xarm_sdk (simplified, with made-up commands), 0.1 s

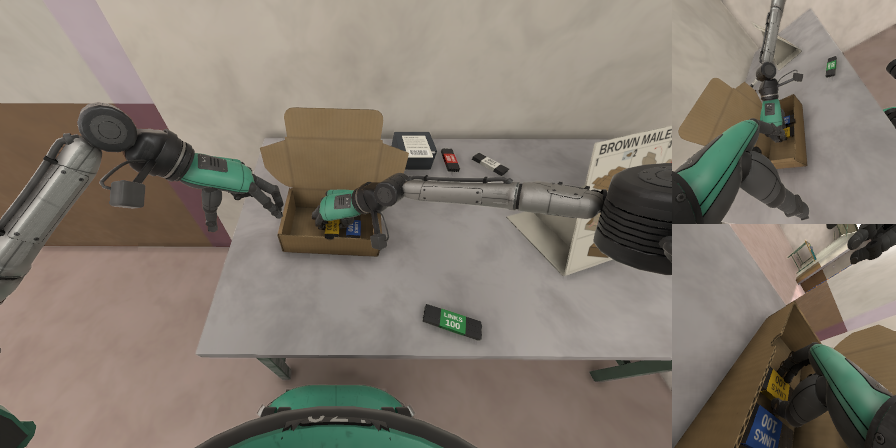R 530 10 803, 31 8 -95, 6 99 10, 29, tips 13 23 124, 23 69 126, 6 67 125, -10 43 56, -22 42 50. L 418 166 964, 0 0 -100, -34 94 0, 96, tips 15 12 123, 24 -106 124, 6 -107 125, -10 -40 66, -22 -39 60. Base. Head 0 46. Camera 121 0 1318, 62 0 -78, 0 -100 0
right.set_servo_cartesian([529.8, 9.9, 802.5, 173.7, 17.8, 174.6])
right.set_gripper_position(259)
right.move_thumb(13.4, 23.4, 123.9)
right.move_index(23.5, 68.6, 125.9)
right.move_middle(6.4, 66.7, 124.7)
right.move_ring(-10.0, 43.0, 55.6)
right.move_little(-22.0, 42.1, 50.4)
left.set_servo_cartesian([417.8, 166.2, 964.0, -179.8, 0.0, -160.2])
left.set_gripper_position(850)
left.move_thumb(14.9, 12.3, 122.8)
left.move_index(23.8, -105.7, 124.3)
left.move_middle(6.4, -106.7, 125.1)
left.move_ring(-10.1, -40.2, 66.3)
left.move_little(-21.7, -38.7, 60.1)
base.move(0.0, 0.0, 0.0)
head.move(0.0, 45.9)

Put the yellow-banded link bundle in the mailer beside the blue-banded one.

right.set_servo_cartesian([529.9, 9.8, 801.2, 173.9, 17.6, 174.7])
right.set_gripper_position(141)
right.move_thumb(14.4, 23.4, 123.9)
right.move_index(22.5, 68.6, 125.9)
right.move_middle(7.4, 66.7, 124.7)
right.move_ring(-10.3, 42.4, 55.9)
right.move_little(-21.6, 42.1, 50.3)
left.set_servo_cartesian([417.9, 166.1, 964.3, -179.8, 0.0, -160.2])
left.move_thumb(14.9, 12.4, 122.7)
left.move_index(23.5, -105.8, 124.4)
left.move_middle(6.0, -106.7, 125.1)
left.move_ring(-10.1, -40.2, 66.2)
left.move_little(-21.4, -38.7, 60.4)
base.move(-0.1, 0.0, 0.0)
